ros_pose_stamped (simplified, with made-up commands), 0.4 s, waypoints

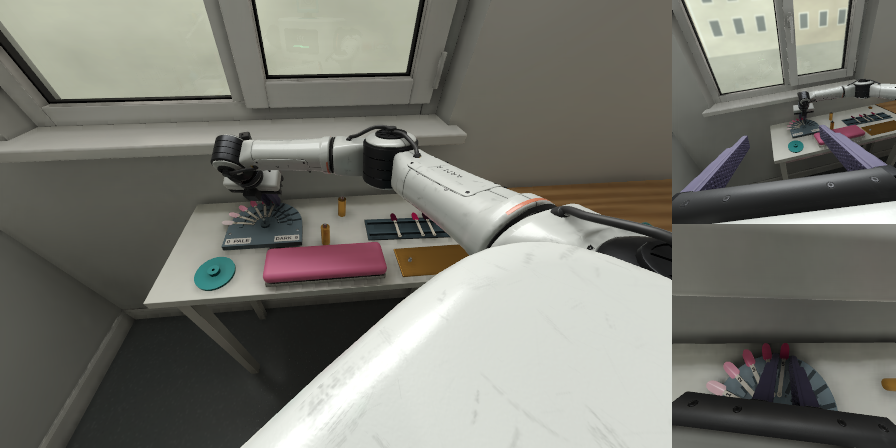R 670 -244 34, 37 -36 -86, -69 -72 0, 20. L 327 237 367, 70 -64 -32, -67 -74 2, 128. Base. Head -40 45. Camera 133 -52 468, 55 -45 -71, -64 -77 0
right_pose: {position: {x: 0.6699, y: -0.2437, z: 0.0336}, orientation: {x: 0.895, y: -0.358, z: 0.247, w: 0.102}}
right_gripper: {position: 0.0199}
left_pose: {position: {x: 0.3273, y: 0.2373, z: 0.3670}, orientation: {x: 0.762, y: -0.287, z: 0.540, w: 0.215}}
left_gripper: {position: 0.1280}
base: {forward: 0.0000, left: 0.0000, turn_left: 0.000}
head: {pan: -0.691, tilt: 0.783}

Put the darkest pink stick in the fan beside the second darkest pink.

right_pose: {position: {x: 0.6699, y: -0.2437, z: 0.0396}, orientation: {x: 0.895, y: -0.358, z: 0.247, w: 0.101}}
left_pose: {position: {x: 0.3278, y: 0.2373, z: 0.3665}, orientation: {x: 0.762, y: -0.287, z: 0.540, w: 0.215}}
base: {forward: -0.0001, left: 0.0001, turn_left: 0.000}
head: {pan: -0.689, tilt: 0.782}
